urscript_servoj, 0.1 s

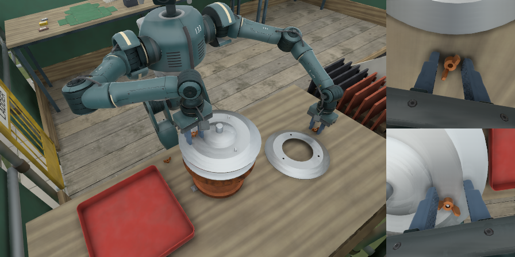R joints 104 43 -92 102 -79 95 -124, 455 -182 277, 0 0 -100, 5 -100 0, 36. L joints 77 46 -104 55 -84 65 -80, 549 416 13, 1 0 -100, -100 -1 -1, 32. Torso joints 383. Base. Camera 871 -412 829, -60 33 -73, 54 84 -7
servoj([1.8142, 0.7561, -1.6119, 1.7757, -1.3755, 1.6548, -2.1675]) # right
rq_move(171) # right
servoj([1.3425, 0.8048, -1.8085, 0.9639, -1.4728, 1.1391, -1.4001]) # left
rq_move(181) # left
set_torso([0.383])
set_base([0.000, 0.000, 0.0000])

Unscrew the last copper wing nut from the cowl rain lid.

servoj([1.8147, 0.7594, -1.6113, 1.7812, -1.3747, 1.6554, -2.1656]) # right
servoj([1.3429, 0.8058, -1.8086, 0.9655, -1.4733, 1.1390, -1.3994]) # left
